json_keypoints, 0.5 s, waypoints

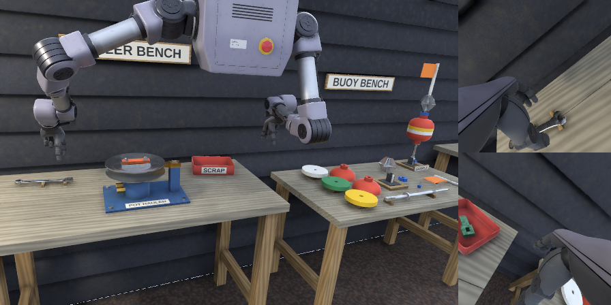R 330 -290 182, 0 0 -100, 100 0 0, 96, tips 15 -12 123, 26 105 124, 5 106 125, -16 106 122, -40 102 103. L 316 616 131, -5 -1 -100, -100 -7 5, 62, tips 15 -8 125, 24 -85 125, 5 -85 125, -11 -40 66, -27 -38 60. Base. Camera -1014 333 580, 91 -29 -31, -28 -96 8
{"right": {"points": [330.2, -289.9, 302.4, 272.2, -289.9, 182.4, 388.2, -289.8, 182.4], "thumb": [15.0, -12.1, 123.1], "index": [25.9, 105.4, 124.4], "middle": [5.0, 106.3, 125.3], "ring": [-16.1, 106.2, 121.7], "little": [-39.7, 102.0, 103.2]}, "left": {"points": [322.0, 617.8, 251.0, 275.2, 613.1, 133.2, 357.1, 619.0, 129.1], "thumb": [14.7, -8.0, 124.5], "index": [24.0, -85.0, 125.2], "middle": [5.0, -85.4, 125.3], "ring": [-11.3, -39.9, 66.2], "little": [-27.0, -37.5, 59.8]}, "base": [0.0, 0.0, 0.000]}

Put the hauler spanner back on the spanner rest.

{"done": true}
